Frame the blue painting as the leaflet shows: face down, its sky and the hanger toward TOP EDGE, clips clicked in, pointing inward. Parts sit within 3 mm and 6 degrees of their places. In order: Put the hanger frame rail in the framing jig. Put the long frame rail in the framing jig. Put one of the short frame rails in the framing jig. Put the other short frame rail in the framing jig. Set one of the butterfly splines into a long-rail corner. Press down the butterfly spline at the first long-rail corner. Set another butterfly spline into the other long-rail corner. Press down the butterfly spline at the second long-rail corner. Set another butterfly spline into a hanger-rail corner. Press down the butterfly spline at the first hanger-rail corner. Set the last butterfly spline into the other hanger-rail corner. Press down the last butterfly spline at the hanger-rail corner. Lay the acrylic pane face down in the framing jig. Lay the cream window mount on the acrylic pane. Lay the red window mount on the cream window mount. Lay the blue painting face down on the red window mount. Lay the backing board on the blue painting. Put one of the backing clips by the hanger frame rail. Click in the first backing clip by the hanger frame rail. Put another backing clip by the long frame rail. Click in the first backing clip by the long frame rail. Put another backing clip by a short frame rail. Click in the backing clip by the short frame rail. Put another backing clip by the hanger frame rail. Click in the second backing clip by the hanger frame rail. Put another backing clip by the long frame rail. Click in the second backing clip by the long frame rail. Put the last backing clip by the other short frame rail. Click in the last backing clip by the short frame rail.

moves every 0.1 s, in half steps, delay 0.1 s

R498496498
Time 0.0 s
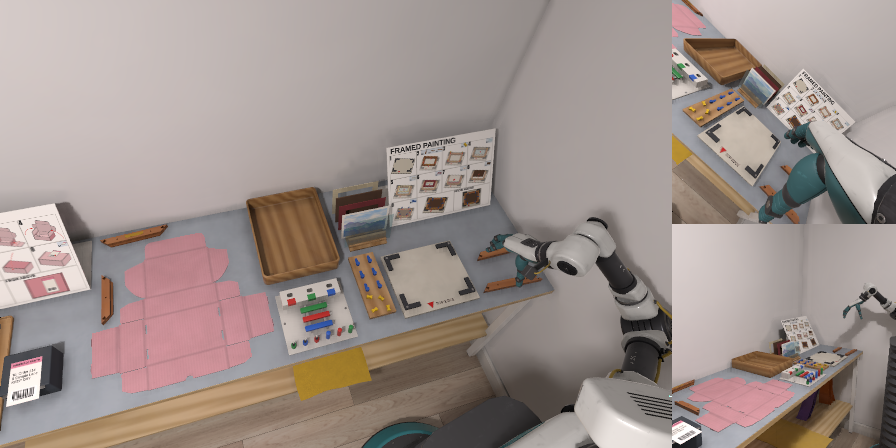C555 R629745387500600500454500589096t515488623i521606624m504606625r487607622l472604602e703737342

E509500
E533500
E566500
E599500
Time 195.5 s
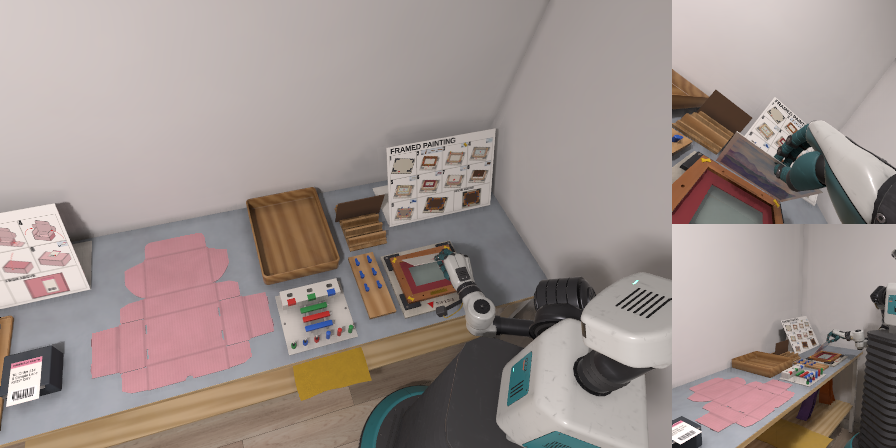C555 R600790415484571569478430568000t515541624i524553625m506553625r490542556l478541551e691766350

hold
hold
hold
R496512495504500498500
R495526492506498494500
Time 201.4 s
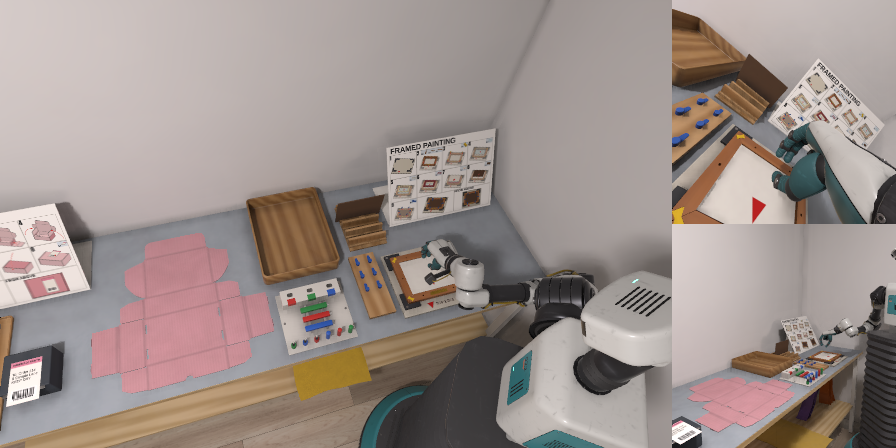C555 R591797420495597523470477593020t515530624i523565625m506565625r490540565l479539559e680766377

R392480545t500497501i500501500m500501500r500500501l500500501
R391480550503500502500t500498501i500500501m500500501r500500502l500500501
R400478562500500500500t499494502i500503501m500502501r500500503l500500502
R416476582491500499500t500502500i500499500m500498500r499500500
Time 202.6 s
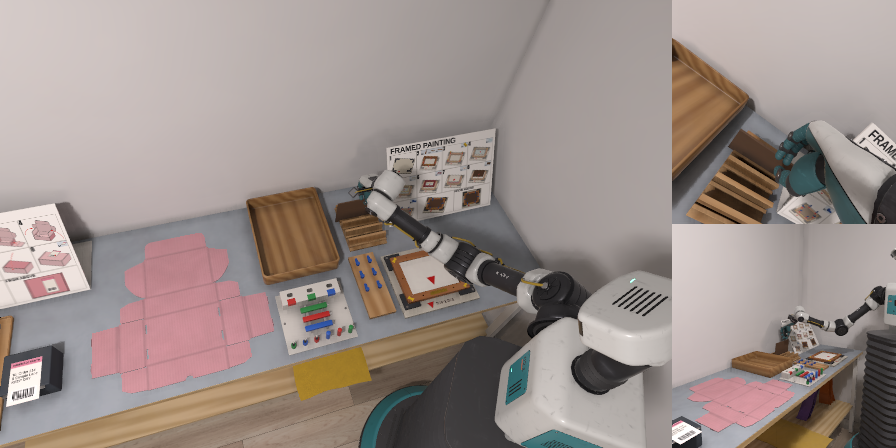C555 R542785472500600500471500596005t516540622i523560624m506560624r490540563l479539557e608761398

R495520539i501502501
R499522516r500500501l500500501
hold
hold
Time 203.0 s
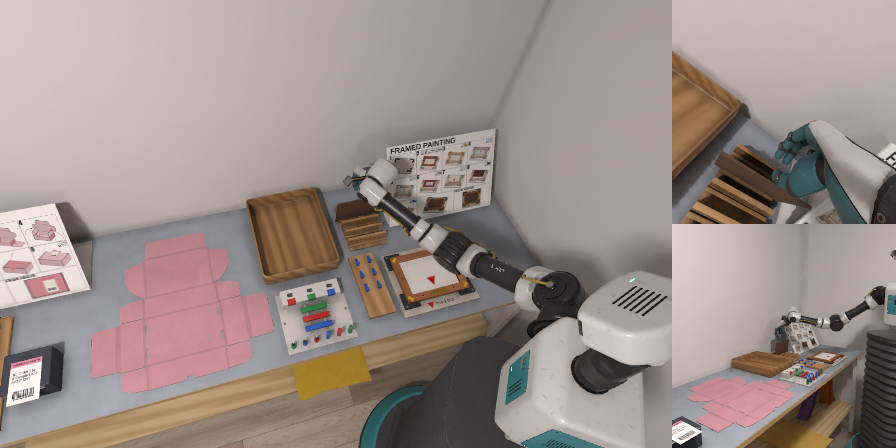C555 R539788481500600499470501595014t515533624i524562625m506562625r490540565l479539559e600754400

hold
hold
hold
R505494496
R507494497
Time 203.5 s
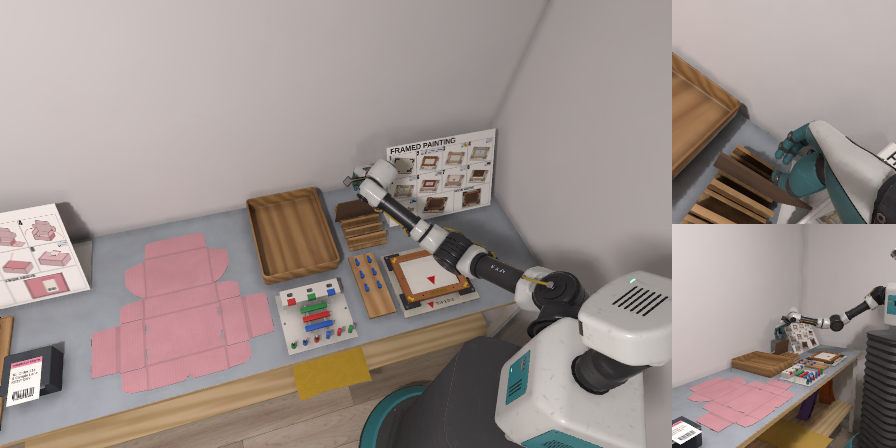C555 R539789482500600500470500596015t515532624i524562625m506562625r490540566l479539559e600754400

R507494497
hold
hold
R508496476
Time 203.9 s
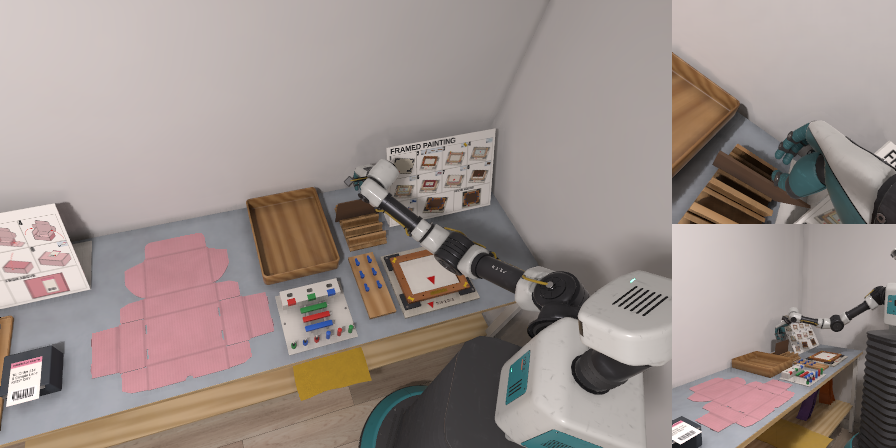C555 R540789482500600500470500596015t515532624i524562625m506562625r490540566l479539559e601755400

R512500458
R511508467
R507514485
R500520496
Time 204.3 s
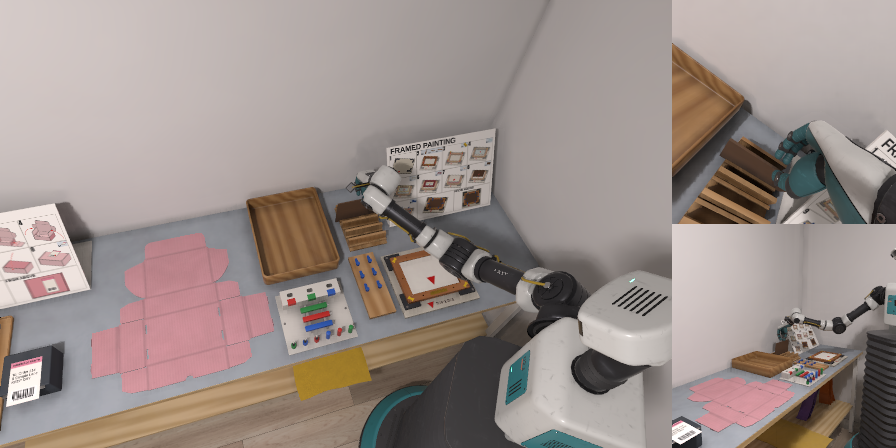C555 R541790476500600500471500596015t515532624i524562625m506562625r490540566l479539559e606759398

R499522497
R501512498
hold
hold
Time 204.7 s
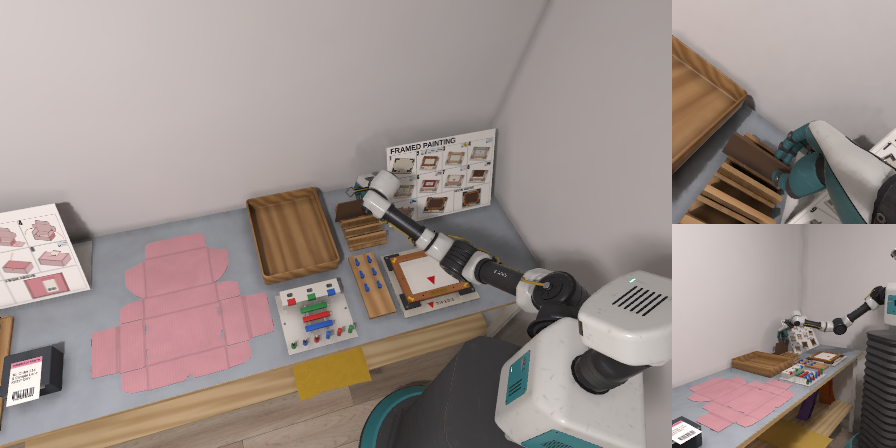C555 R541794476500600500471500596015t515532624i524562625m506562625r490540566l479539559e606760397

hold
hold
R497496501501500498500t500505500i500496500m500495500
R498496503
R499496502i500495500m500494500
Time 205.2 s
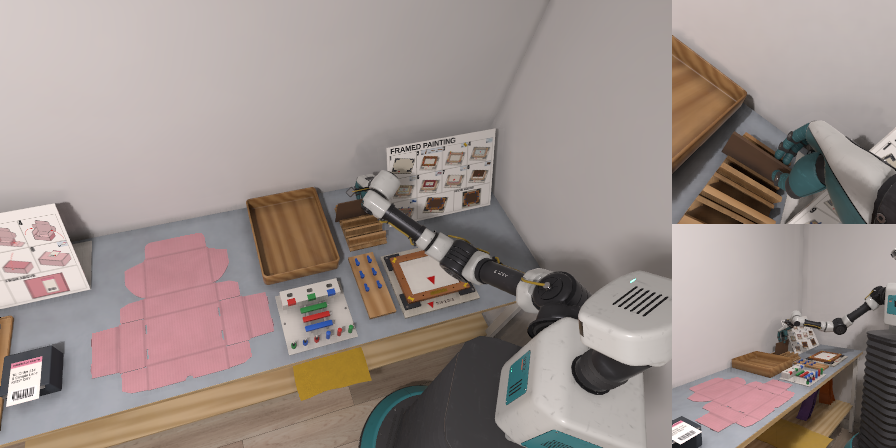C555 R541794476500600500471500596015t515532624i524562625m506562625r490540566l479539559e606760397

Rt500504500i500495500m500494500
Rt500504500i500495500m500494500
R502494497t500504500i500495500m500495500
R502486497t500501499i499497500m500498499
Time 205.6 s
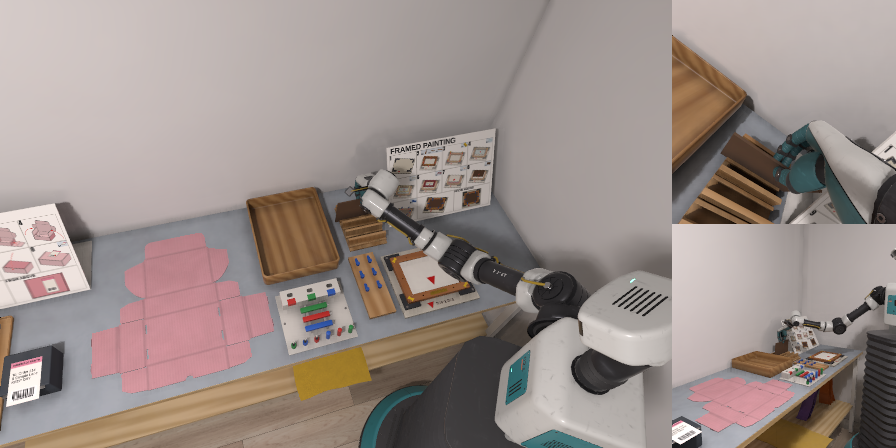C555 R541794477501600500470500596002t515537625i524555625m507554626r490540566l479539559e605760397

R501472494t500507498i499498499m499496498r500500499
R503434488505500503500t501513495i498496498m499494496r500500497l501501498
R508408476511500505500t501516494i499495497m499493496
R521432454523500505500r500500497l501501497
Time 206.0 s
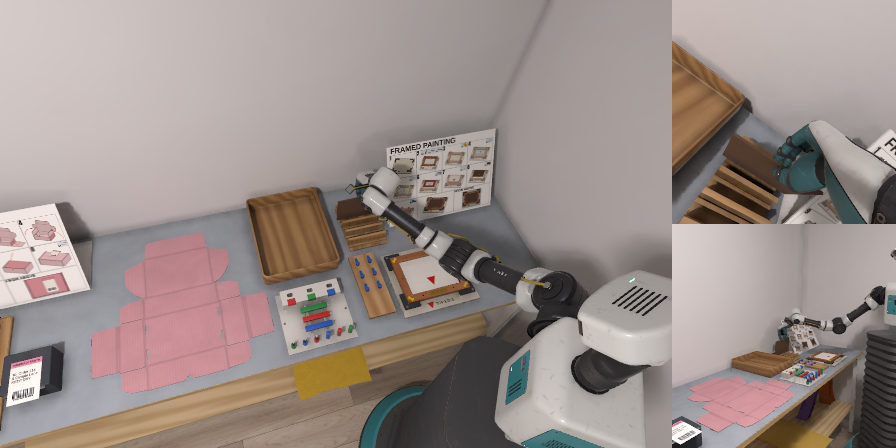C555 R541788476500600502471498596000t515538625i524554626m506553626r490540565l479539559e606759398

R531474435532500508500t501514495i499492497m499492496r500500497
R547500421536500511500l500500498
R567508415532500508500r500500497l500500498
R583514413527500505500
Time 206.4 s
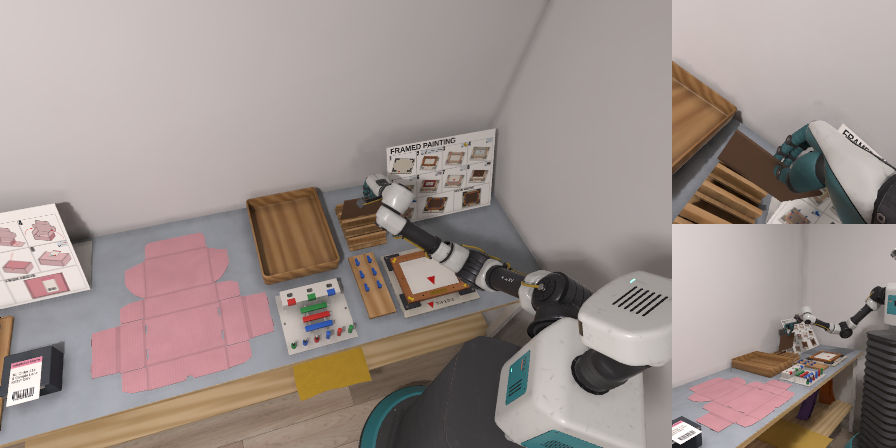C555 R547780465494597523472476593000t516539624i524554625m506553626r490540561l479540556e622769393

R588516411525500506500i498493497r500500497l500501498
R588518411523500505500
R587518413523500505500r500501498l500501498
R587520413523500505500
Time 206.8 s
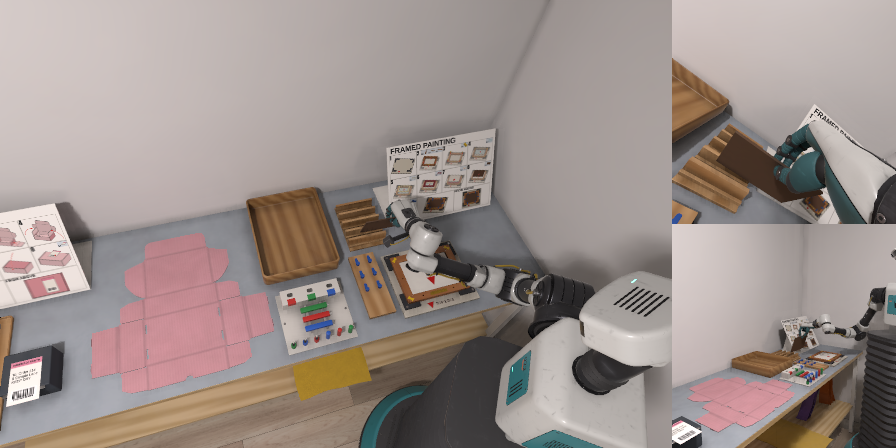C555 R564782449490591540473459587000t515539624i524553625m505553625r491540559l479540554e651775385

R588520411526500504500
R587520413526502504500r499501499l500501498
R587520413523502505500
R576518423521500504500
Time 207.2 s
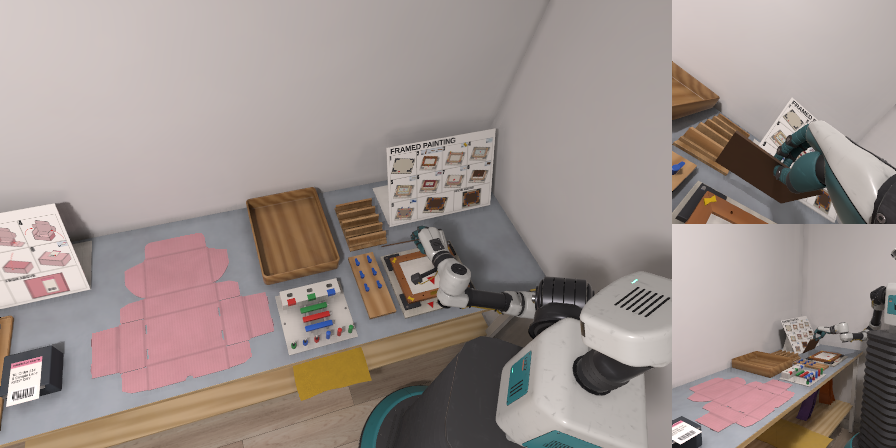C555 R585787429486580558476440577000t515539624i524554625m505553626r490541557l478541552e676774367

R559514440517500503500r500502499
R536510461511500502500
R518508478
R506504490503500499500
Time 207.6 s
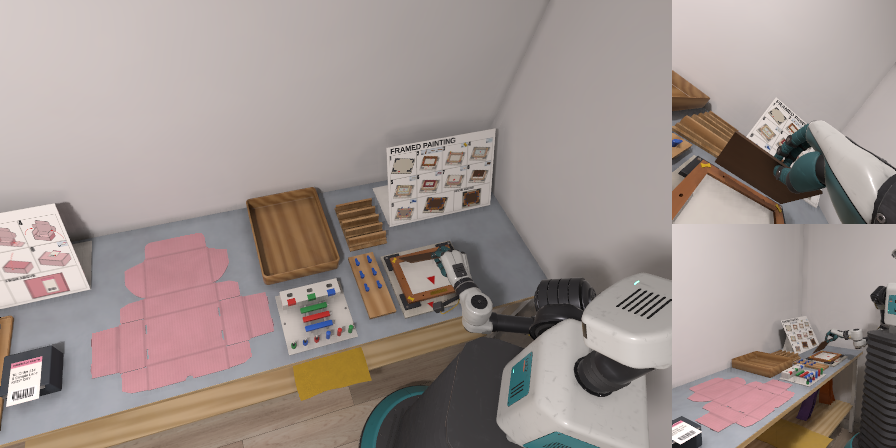C555 R598789417484572568479431569000t515539624i524554625m505553626r490542556l478542551e690767351

R503500495
hold
R499498497
hold
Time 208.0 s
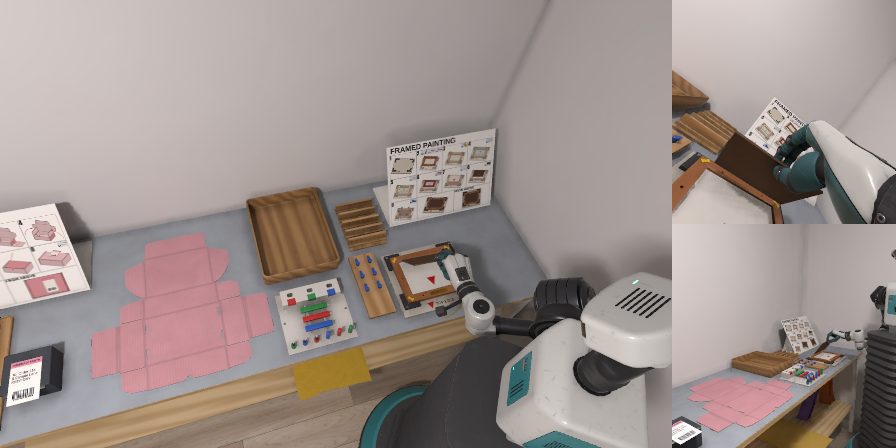C555 R600790415484571569479429568000t515539624i524554625m505553626r490543556l478542550e691766350

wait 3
R497498498
R494500499
hold
R494498499
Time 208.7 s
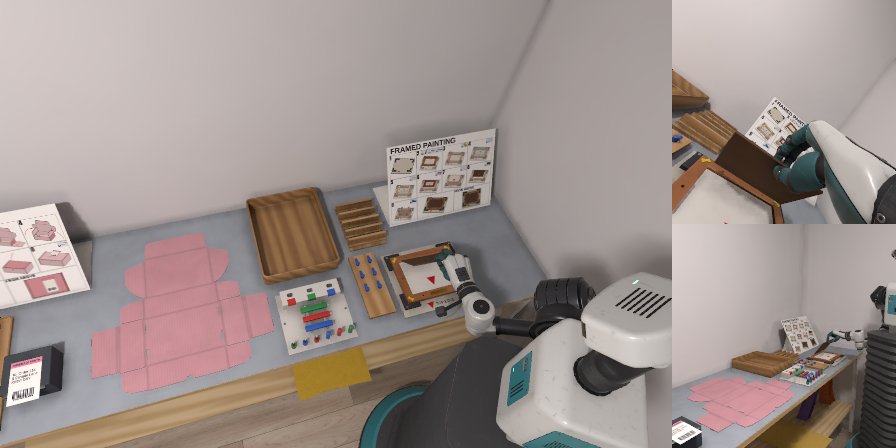C555 R600790415484571569479429568000t515539624i524554625m505553626r490543556l478542550e691767349

hold
hold
R501512498501496498500
R502524497502494497500
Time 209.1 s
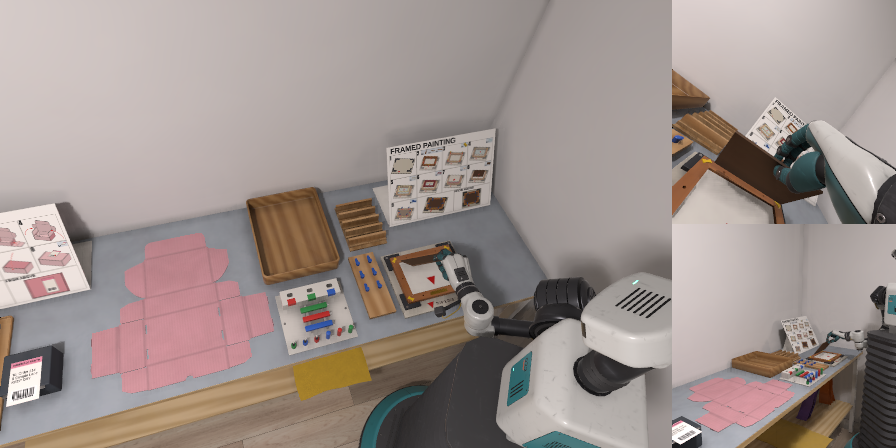C555 R600790415484571569479429568000t515539624i524554625m505553626r490543556l478542550e690767349

R501524498502496497500
R498514499501498498500t500514495
R496506500
R494500499
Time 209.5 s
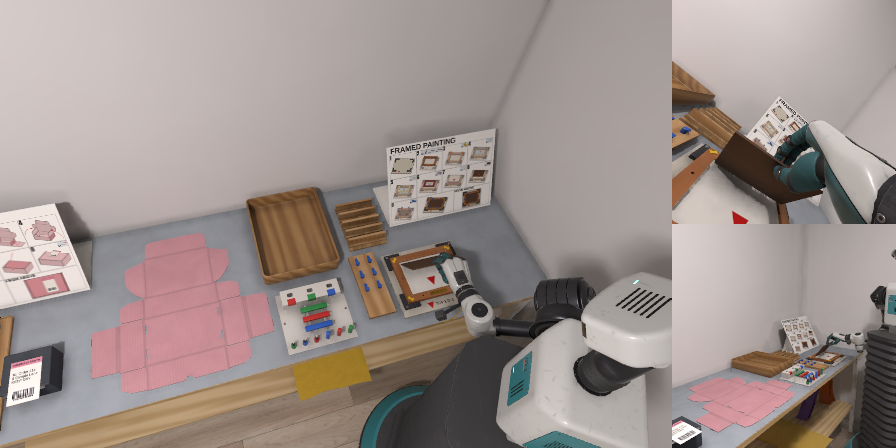C555 R600795415484570569475429566000t515539624i524553625m505553626r490543556l478542550e691766350

R492498497
R492498497500498500500
R501502503499494506500
R509506508496492510500
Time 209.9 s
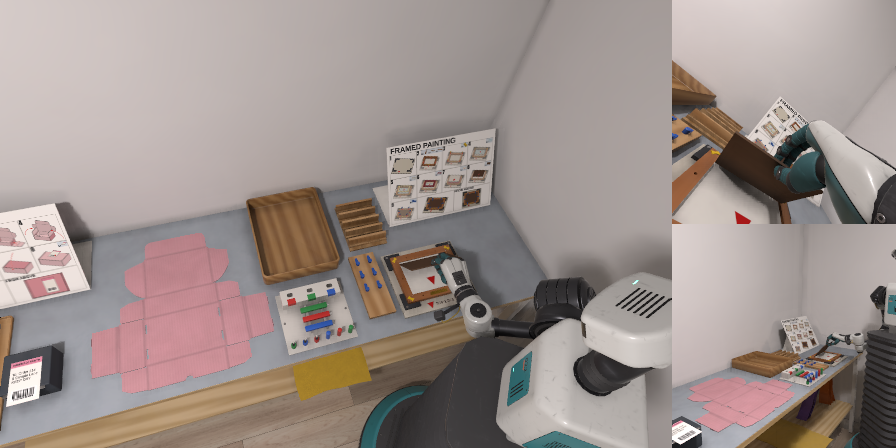C555 R600795415483570569475429566000t515539624i524553625m505553626r490543556l478542550e691767349

R509510501494494506500
R505512489492500497500
R503520480490502494500
R502526478488502493500
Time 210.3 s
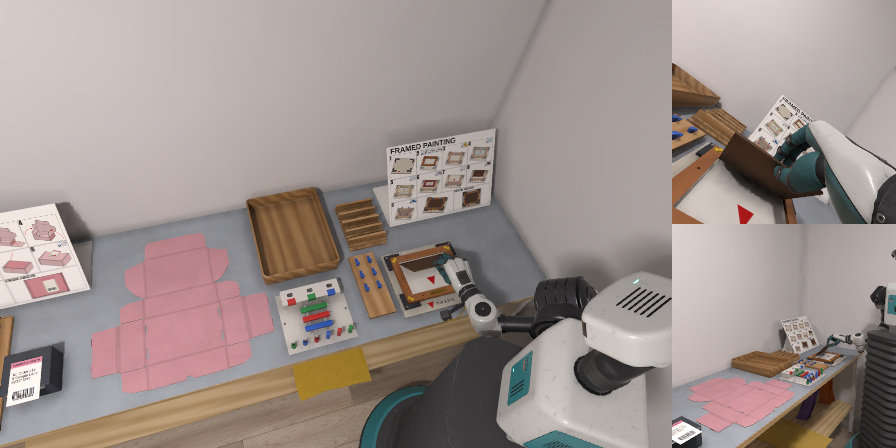C555 R602798415478572565475431568000t515539624i524553625m505553626r490543556l478542550e694763353

R501530484487502494500
R501530491487502494500i498493498m500494497
R500528493487500494500
R500528493487500494500
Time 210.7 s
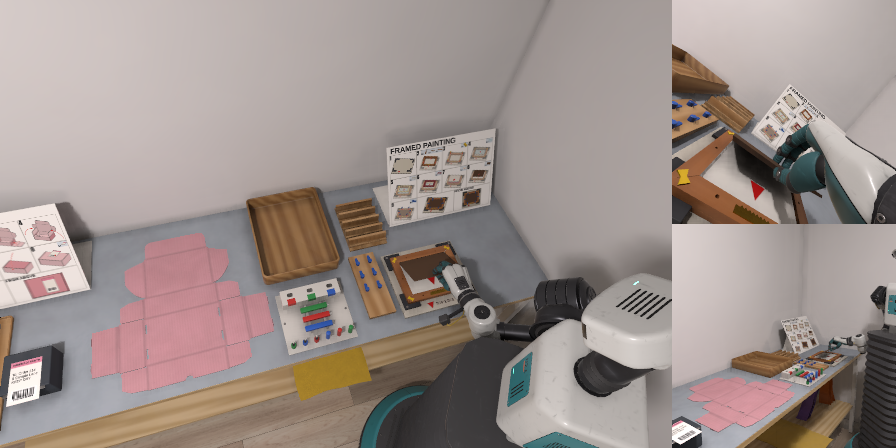C555 R602804411482578560474438574000t515537625i524553625m505552625r490543556l478542550e693765346

R500532493489502495500i498496498m500495498
R500536493489502495500
R499524494
Rt501523492i500497499
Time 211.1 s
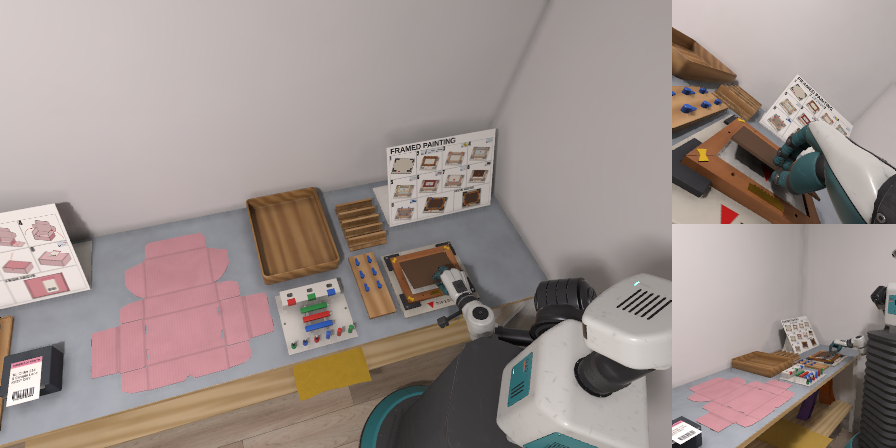C555 R603811409486584553472445579006t515531626i523551624m506553624r490543556l478542550e692767342

hold
hold
R498498499500500500500
Ri499497499m500495499
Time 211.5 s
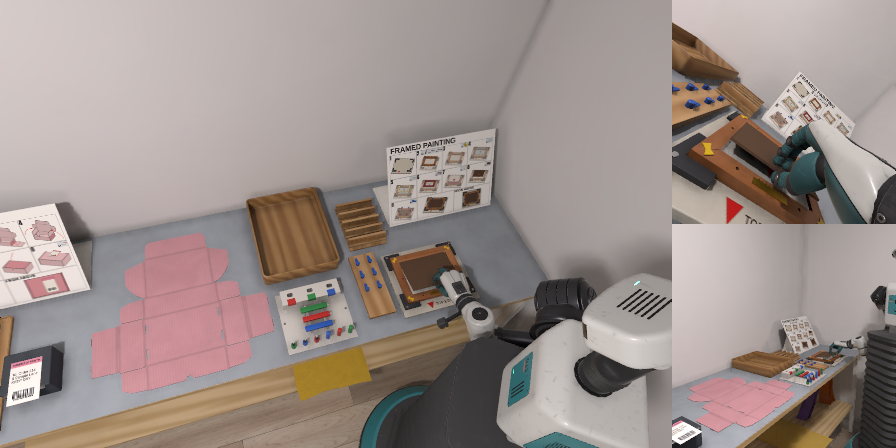C555 R603812409486584553472446579007t515531626i523552625m506553625r490543556l478542550e691767342

hold
hold
R496500502492500497500t500514496i500498499m500497499
R497500505486500496500t500502500i500499500m500499500
R496500507478500493500t500498500i500502500m500502500
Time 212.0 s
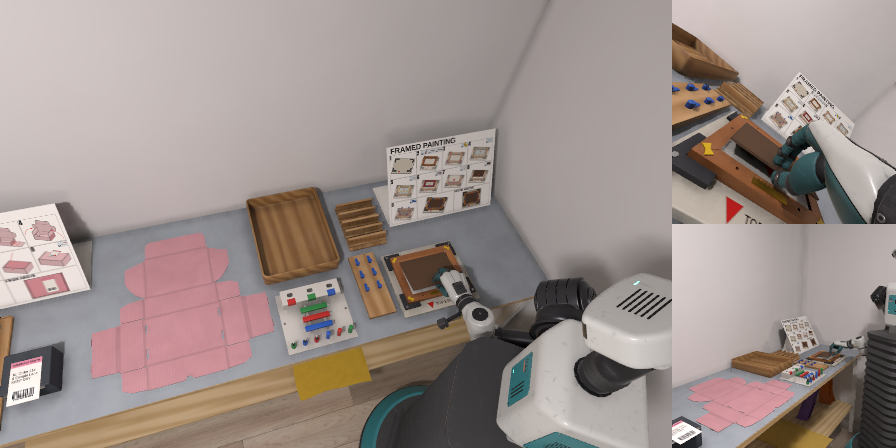C555 R603812409486585552472447580007t515531626i523552625m506554625r490543556l478542550e691767342

R495498508475500491500t500497499i500504500m500504500
R497498505473500490500t500496499i501512501m500510501r500499501l500499501
R497500501473500490500t500496498i501514500m500513500r500499502l501497503
R498500496475500491500t500499498i500514500m500509500r500498506l500499504
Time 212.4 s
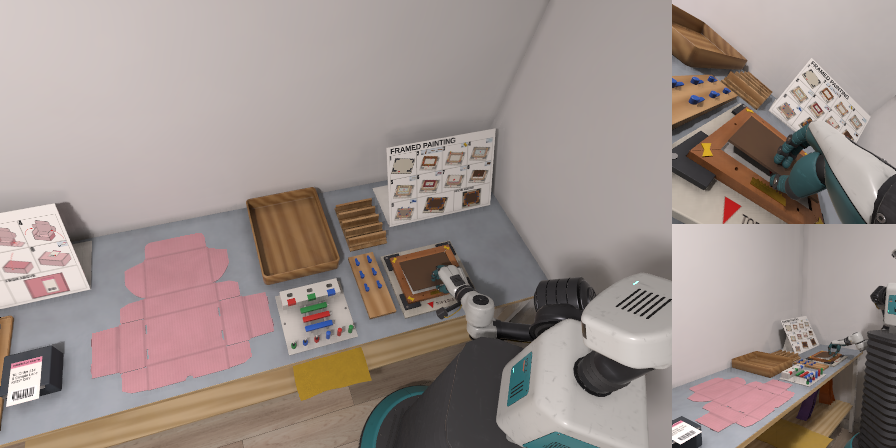C555 R603813409491593536470463588017t515525626i523556625m506558625r490543556l478542551e691767347

R499498494478500493500i500506500r500499504l501498504
R499494490487500494500t500500499i500501501r500499507l500499505
R500490488t500502500
R503476495t500503500r500499504l500500503
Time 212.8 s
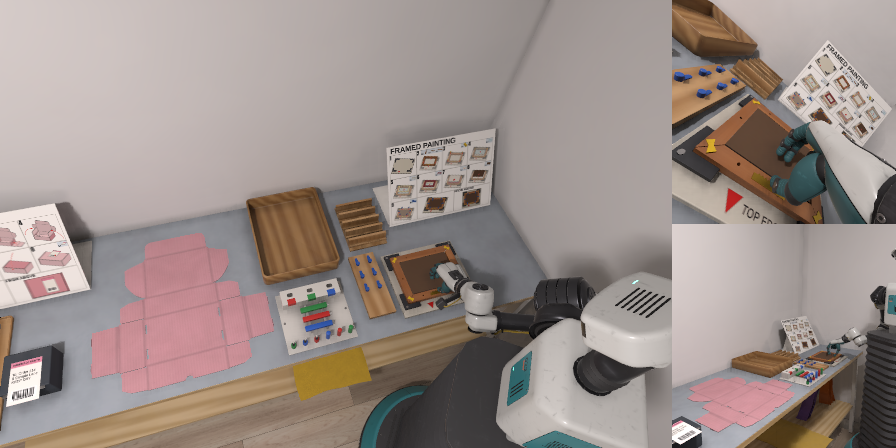C555 R604813408496598521468479592028t515524624i524568625m506566625r490541562l479539556e691766353

R507464507500500500500t500502501
R509468524r500500501l501500502
R508478536
R503486525
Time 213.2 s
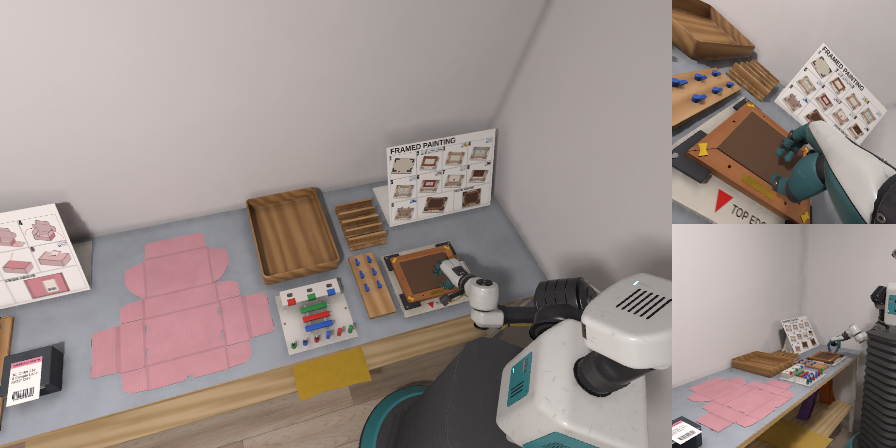C555 R606808410496598521468479592025t515527624i524567626m506566625r490540566l478539559e695759364

hold
hold
hold
hold
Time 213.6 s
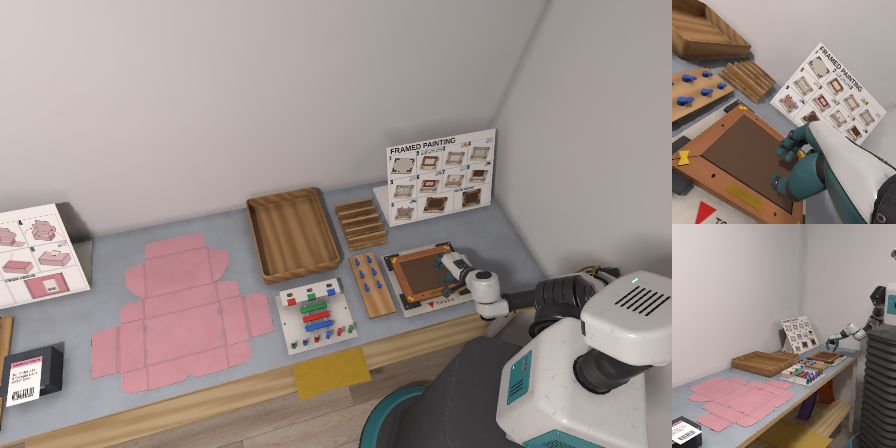C555 R606806413496598521468479592025t515527625i524567626m506566625r490540566l479539560e696751376

hold
R497500501
R496500500
R497500498
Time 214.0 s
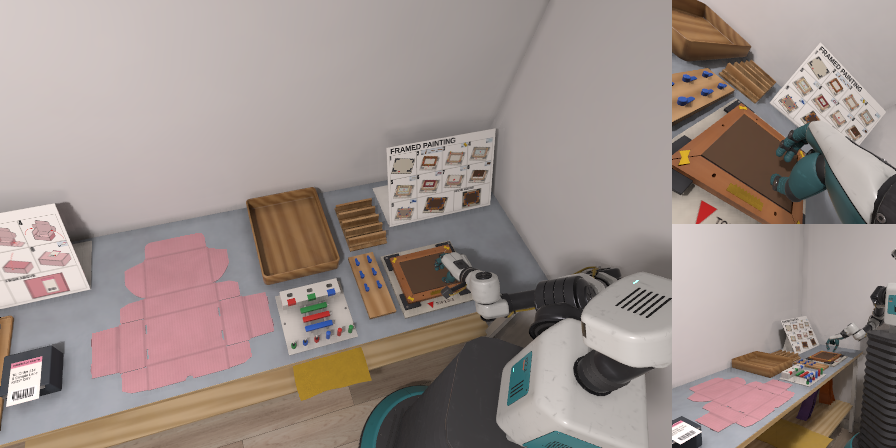C555 R606806413496598521468479592025t515527625i524567626m506566625r490540566l479539560e696751376

hold
hold
hold
R497494498
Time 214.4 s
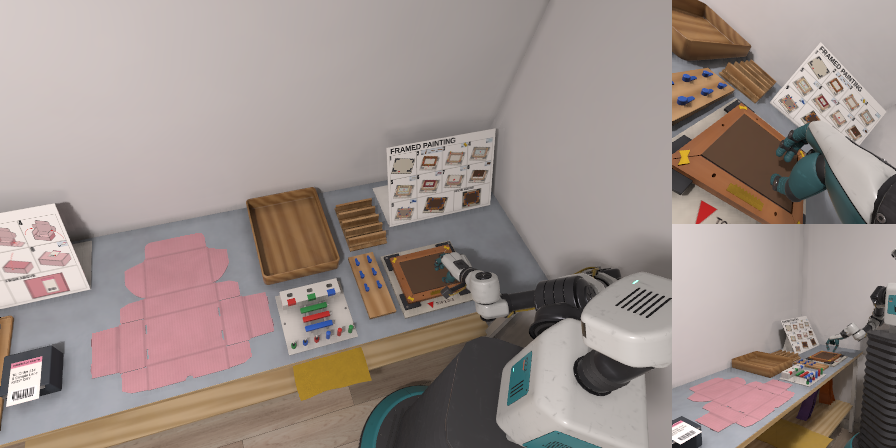C555 R606806413496598521468479592025t515527625i524567626m506566625r490540566l479539560e696751376

R497482498e501482506
R497466498e501470498
R497452498e502456501
R497448498e501446513
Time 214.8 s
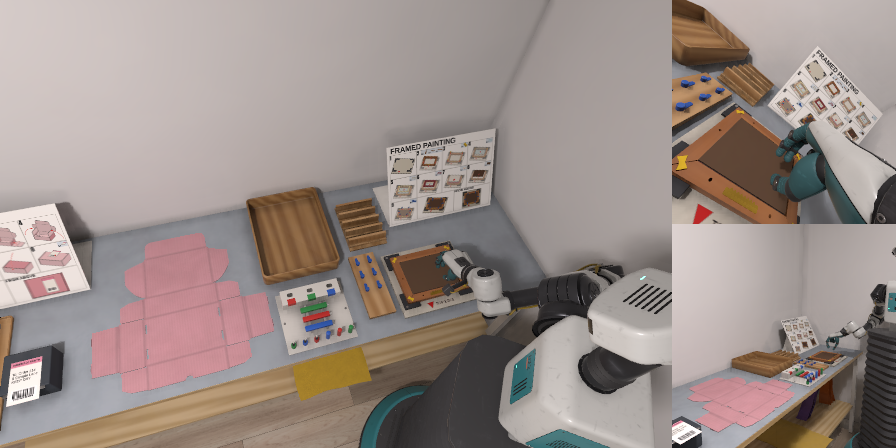C555 R606802413496598521468479592025t515527625i524567626m506566625r490540566l479539560e696748376

R497452498e501450513
R497458498e501458503
R497462498e502460501
R497462498e500460500
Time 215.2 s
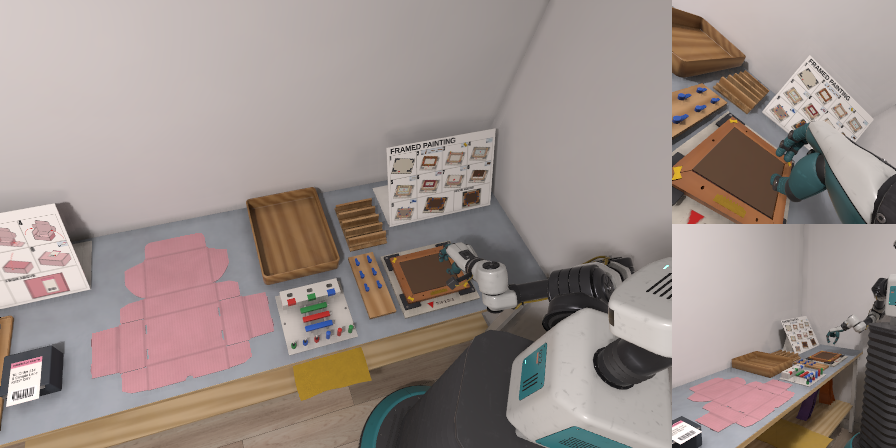C555 R606791413496598521468479592025t515527625i524567626m506566625r490540566l479539560e696739377

R497472498e501472484
Re499488483
R497498498
hold
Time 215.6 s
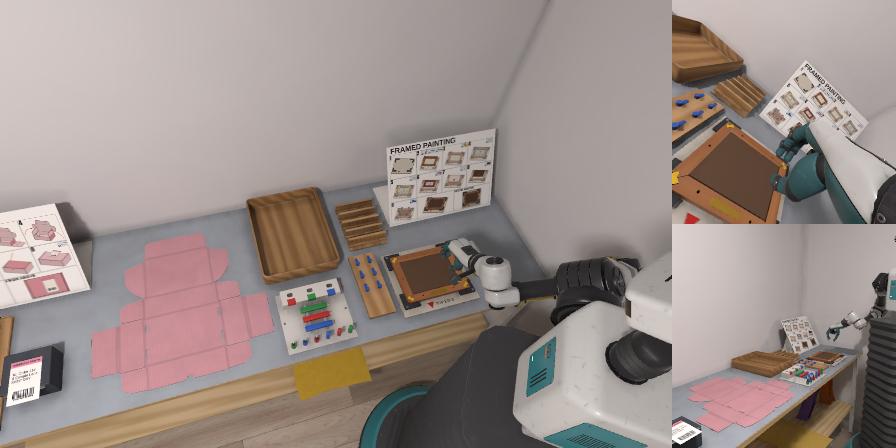C555 R606786413496598521468479592025t515527625i524567626m506566625r490540566l479539560e696734374

hold
hold
B501501499
B507507494
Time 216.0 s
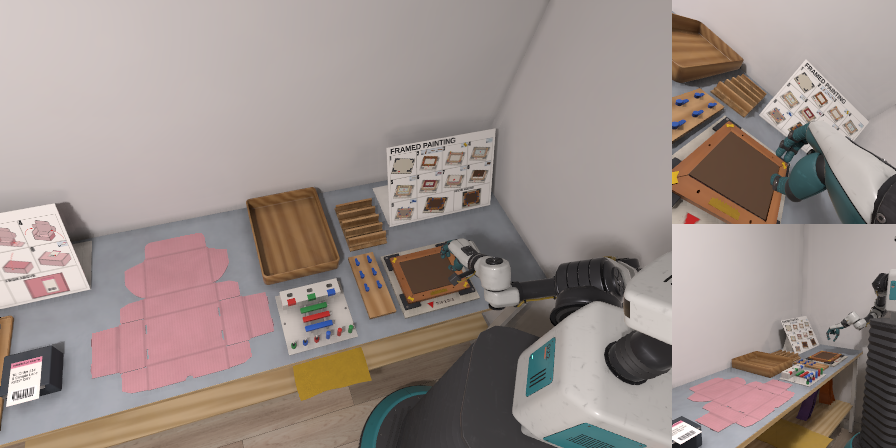C555 R606787413496598521468479592025t515527625i524567626m506566625r490540566l479539560e696734374

B518518486
B528528478
B534535472
B536537470
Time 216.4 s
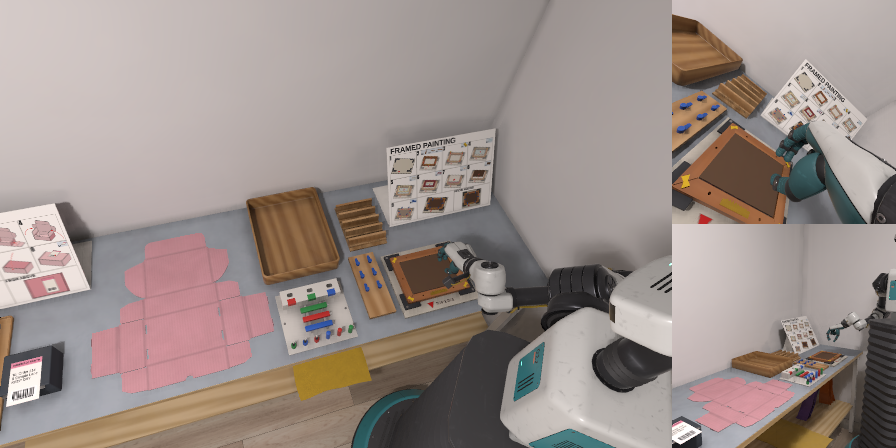C555 R603787411496598521471479594025t515527625i524567626m506566625r490540566l479539560e689736365

B533533473
B525525480
B514514489
hold
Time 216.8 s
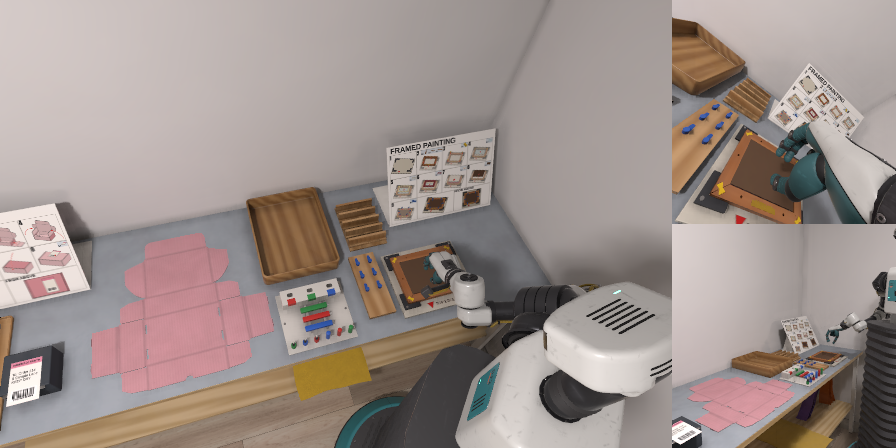C555 R590786402499598521479479595025t515527625i524567626m506566625r490540566l479539560e677734353

hold
hold
hold
hold
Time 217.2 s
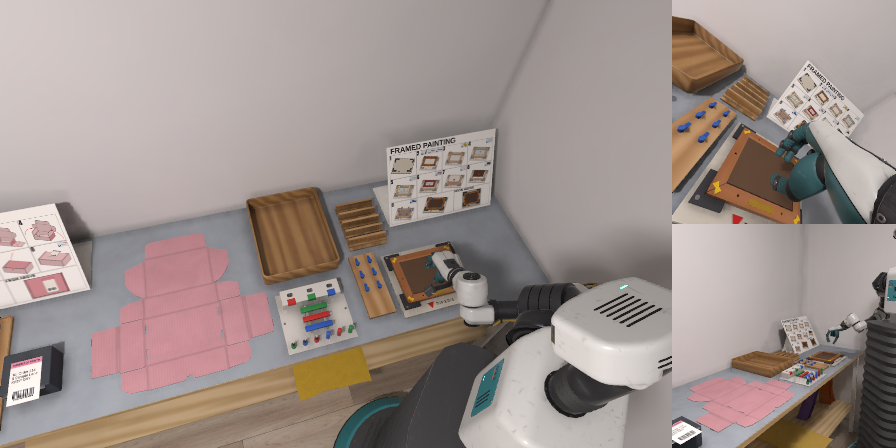C555 R593787403498598521480479596025t515527625i524567626m506566625r490540566l479539560e676733353

hold
hold
hold
hold
